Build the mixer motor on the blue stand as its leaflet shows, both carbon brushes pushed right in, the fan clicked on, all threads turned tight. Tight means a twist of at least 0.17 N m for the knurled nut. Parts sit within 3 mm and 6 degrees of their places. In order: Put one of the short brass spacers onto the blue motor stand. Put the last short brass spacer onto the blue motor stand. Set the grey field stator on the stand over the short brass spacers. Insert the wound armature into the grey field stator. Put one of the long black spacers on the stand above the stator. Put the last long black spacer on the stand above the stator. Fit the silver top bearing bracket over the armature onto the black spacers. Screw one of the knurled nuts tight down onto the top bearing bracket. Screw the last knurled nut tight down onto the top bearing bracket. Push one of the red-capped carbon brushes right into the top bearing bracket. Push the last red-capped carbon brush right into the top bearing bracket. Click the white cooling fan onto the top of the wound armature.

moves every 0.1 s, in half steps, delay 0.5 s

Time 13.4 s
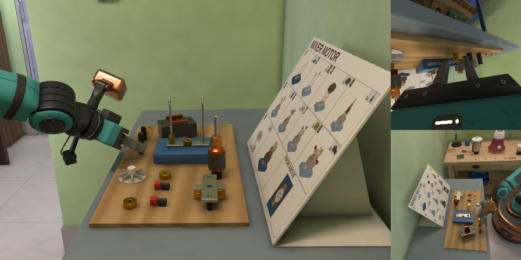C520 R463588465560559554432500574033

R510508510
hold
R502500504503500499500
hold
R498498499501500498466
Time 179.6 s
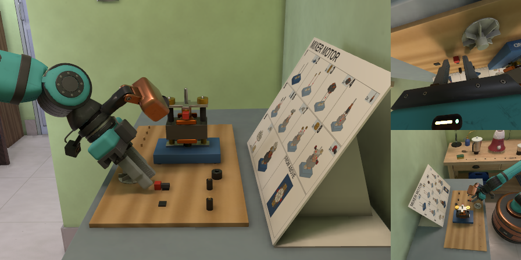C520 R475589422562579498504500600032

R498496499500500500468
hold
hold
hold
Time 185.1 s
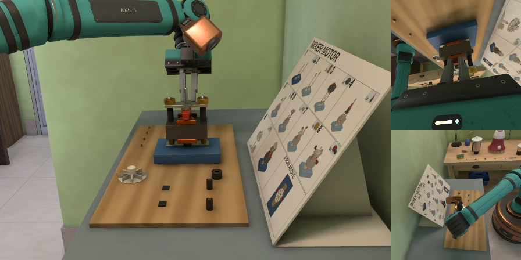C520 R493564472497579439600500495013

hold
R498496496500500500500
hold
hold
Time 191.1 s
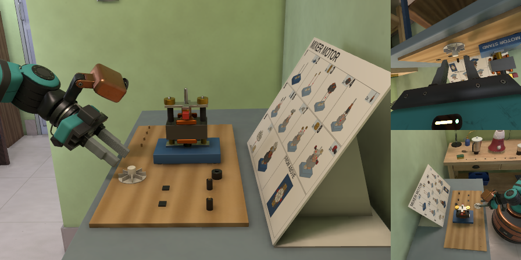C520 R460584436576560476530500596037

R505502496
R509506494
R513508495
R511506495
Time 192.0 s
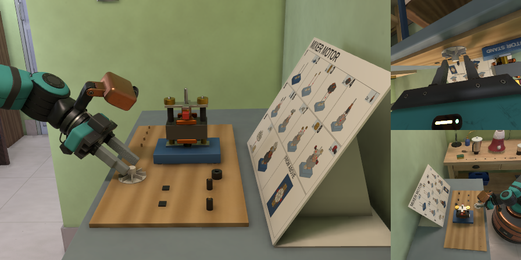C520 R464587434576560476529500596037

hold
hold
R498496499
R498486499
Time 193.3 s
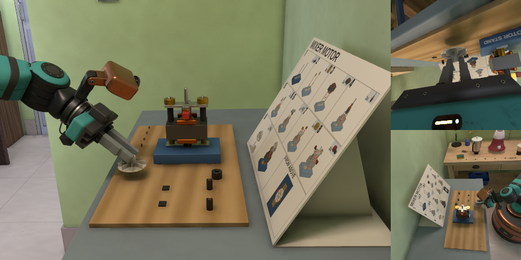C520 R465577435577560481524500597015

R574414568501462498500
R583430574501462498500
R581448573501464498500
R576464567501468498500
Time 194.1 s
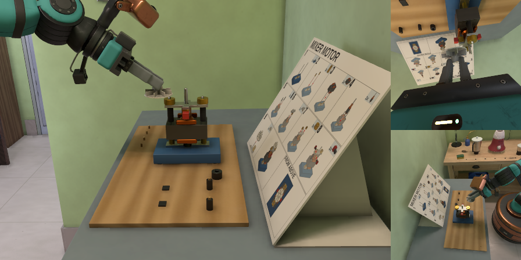C520 R484545452578561514482500598015

R504510505
hold
hold
hold
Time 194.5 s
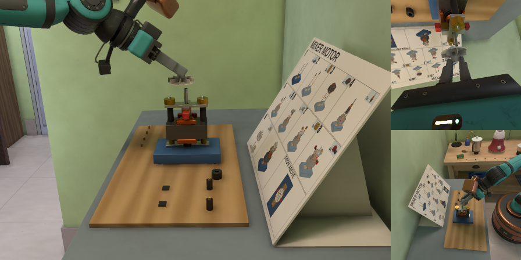C520 R493543459576560523471500596015

hold
hold
R498502499
R497504501499500502500
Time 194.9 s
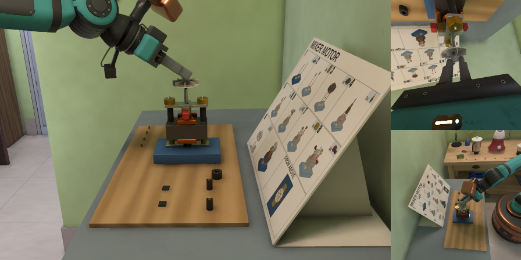C520 R494545461576560526468500595015

R497506501
R497506501
R497508501
R498510499
R498510499
R497508498
hold
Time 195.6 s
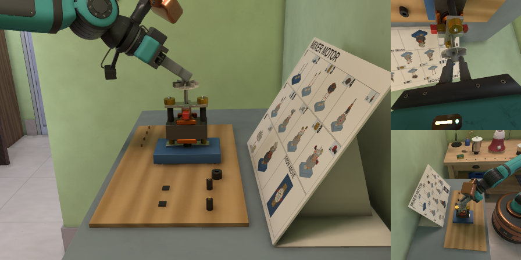C520 R494546461576560525468500595015

hold
hold
R498504499
R499512497
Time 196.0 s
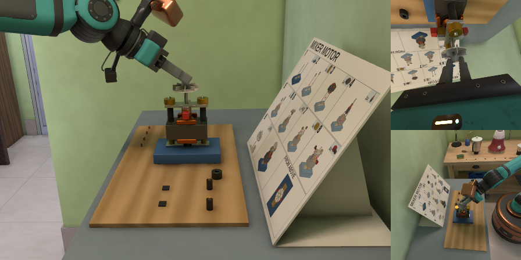C520 R494548461576560525468500595015

R501518498
R501518498
hold
hold
R500510500
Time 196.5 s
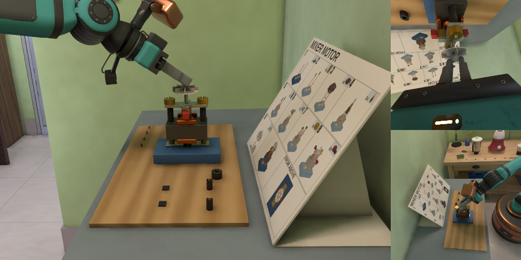C520 R494549461576560525468500595015

R498502499
R498496499
R498492499
R497490498
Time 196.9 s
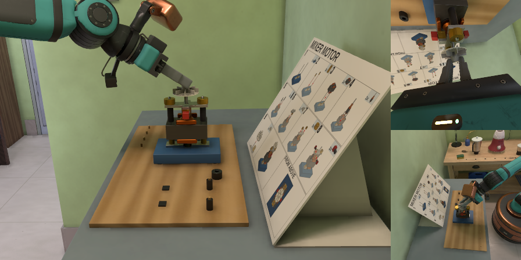C520 R494550461576559526468500595015

R497490498
hold
hold
R497494498501500498500
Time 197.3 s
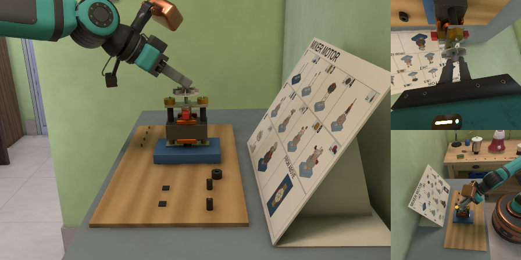C520 R494550461576560525468500595015

R497494498501500496515
hold
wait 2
R497498498
R491490496
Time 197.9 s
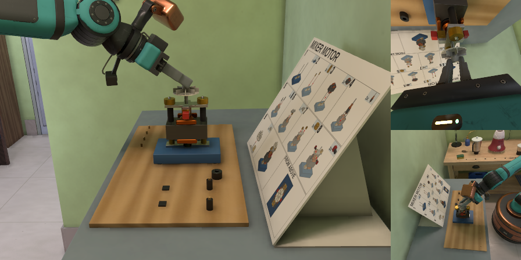C520 R494550461575561525468500595015

R478480492
R454464483
R428454475502500501529
R407452465
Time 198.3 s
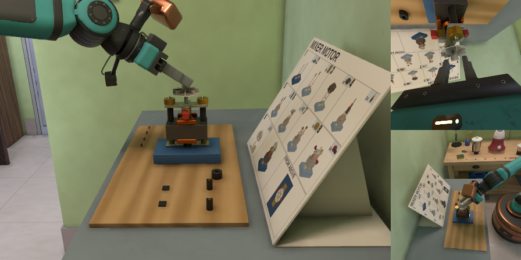C520 R494549461576559525468501595030

R398456464
R405468466
R417476472
R441484479
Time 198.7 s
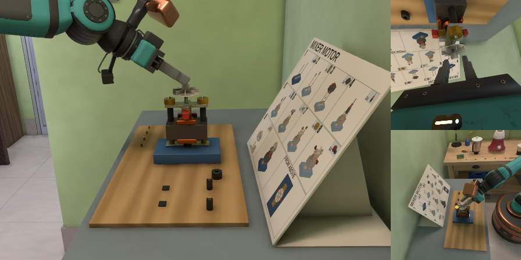C520 R490546460576559525468501595030

R461490486
R478494492
hold
hold
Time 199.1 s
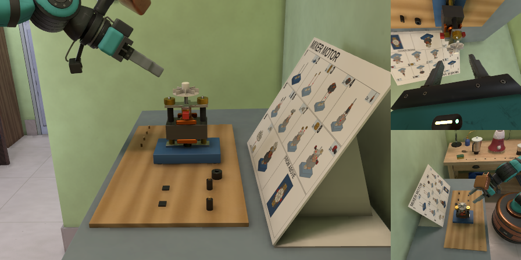C520 R474540455576559526468500595059

hold
hold
hold
hold
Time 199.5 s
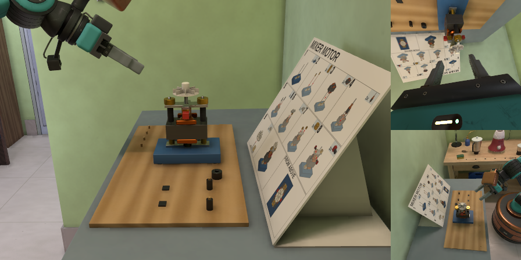C520 R468538453576560526468500595059

R497498501
hold
hold
hold
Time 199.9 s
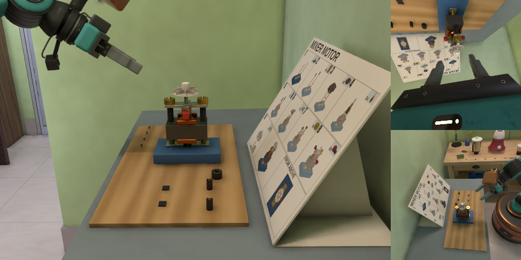C520 R468538453576560526468500595059

hold
hold
hold
hold
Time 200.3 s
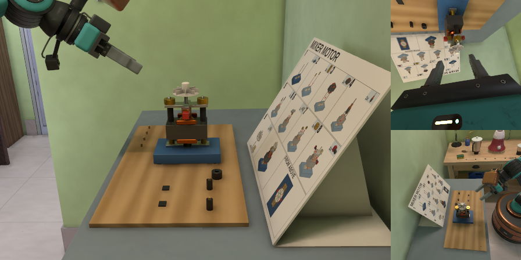C520 R468538453576560526468500595059

done
